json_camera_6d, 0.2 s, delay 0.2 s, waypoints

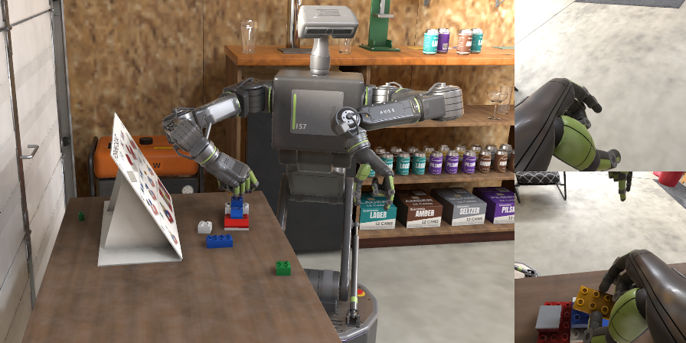R -45 56 1632, 14 73 67, 94 12 -32, 18, tips 16 20 107, 18 62 108, 6 44 65, -10 41 59, -22 41 53. L 288 78 1541, -16 99 -1, -92 -14 36, 37, tips 15 -11 125, 15 -83 125, 6 -43 74, -10 -40 66, -21 -39 59. Base. Camera 1382, 2 -95 -31
{"right": {"position": [-0.045, 0.056, 1.632], "rotation": [0.314, -0.675, 0.668, 0.940, 0.119, -0.321], "gripper": 0.018, "thumb": [0.016, 0.020, 0.107], "index": [0.018, 0.062, 0.108], "middle": [0.006, 0.044, 0.065], "ring": [-0.010, 0.041, 0.059], "little": [-0.022, 0.041, 0.053]}, "left": {"position": [0.288, 0.078, 1.541], "rotation": [-0.352, -0.063, -0.934, -0.923, -0.145, 0.357], "gripper": 0.037, "thumb": [0.015, -0.011, 0.125], "index": [0.015, -0.083, 0.125], "middle": [0.006, -0.043, 0.074], "ring": [-0.010, -0.040, 0.066], "little": [-0.021, -0.039, 0.059]}, "base": [0.000, 0.000, 0.000]}

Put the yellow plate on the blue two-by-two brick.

{"right": {"position": [-0.050, 0.053, 1.658], "rotation": [0.069, -0.696, 0.715, 0.998, 0.043, -0.055], "gripper": 0.015, "thumb": [0.016, 0.022, 0.106], "index": [0.018, 0.058, 0.106], "middle": [0.006, 0.044, 0.065], "ring": [-0.010, 0.041, 0.058], "little": [-0.021, 0.041, 0.053]}, "left": {"position": [0.288, 0.078, 1.541], "rotation": [-0.349, -0.067, -0.935, -0.923, -0.149, 0.356], "gripper": 0.037, "thumb": [0.015, -0.010, 0.125], "index": [0.015, -0.083, 0.125], "middle": [0.006, -0.043, 0.075], "ring": [-0.010, -0.040, 0.066], "little": [-0.021, -0.039, 0.058]}, "base": [0.000, 0.000, 0.000]}
